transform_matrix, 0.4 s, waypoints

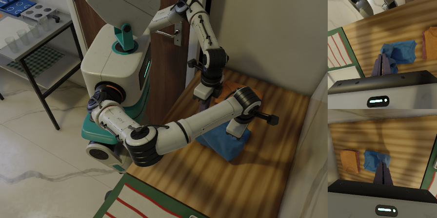R 531 -208 230, 13 26 -96, -41 -87 -29, 2. L 395 -139 229, -3 -6 -100, 44 90 -7, 4. Base. Camera 364 -785 1013, -12 63 -77, 98 18 -1
right matrix: 0.904 -0.408 0.127 0.531 -0.428 -0.866 0.258 -0.208 0.005 -0.288 -0.958 0.230; gripper: 0.002
left matrix: -0.897 0.440 -0.035 0.395 0.441 0.895 -0.063 -0.139 0.003 -0.072 -0.997 0.229; gripper: 0.004
base: 0.000 0.000 0.000

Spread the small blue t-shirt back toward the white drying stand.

right matrix: 0.908 -0.402 0.123 0.533 -0.420 -0.867 0.267 -0.203 -0.001 -0.294 -0.956 0.230
left matrix: -0.901 0.432 -0.033 0.396 0.434 0.899 -0.065 -0.136 0.002 -0.073 -0.997 0.230; gripper: 0.005
base: 0.000 0.000 -0.016
